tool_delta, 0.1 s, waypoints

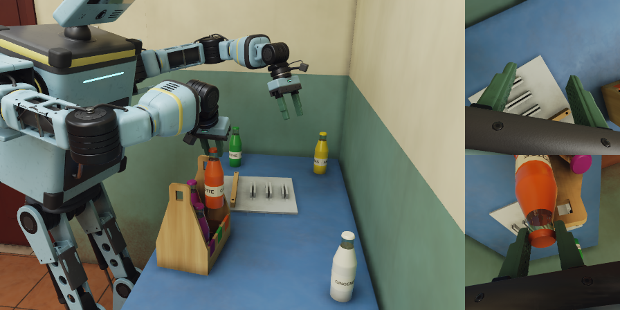R -49 404 1104, 13 88 46, -96 0 27, 29. L 204 349 1317, 29 90 -31, -72 0 -69, 60. Base. Camera 697, 0 35 94, 100 -1 0

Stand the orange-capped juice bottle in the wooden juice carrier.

R499500498500500500471 L488451505508509485500 B501500500
